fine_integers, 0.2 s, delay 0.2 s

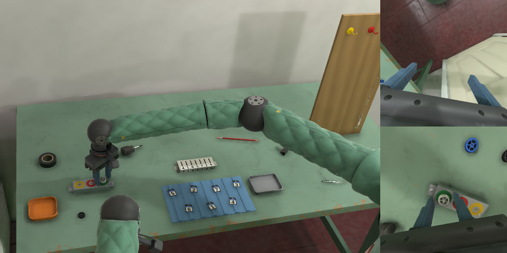R 1009 -160 837, 0 0 -100, 24 97 0, 40. L 677 251 1047, 0 0 -100, 0 100 0, 110. Camera 300 847 2084, 29 -72 -63, -89 -44 9
100867,-16002,83674,-3727,-31155,54,4039,67666,25055,104701,32,-31390,-5,11000

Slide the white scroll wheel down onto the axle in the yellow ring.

100887,-15862,83463,-3722,-31160,58,39,67669,25065,104696,35,-31400,-15,11000
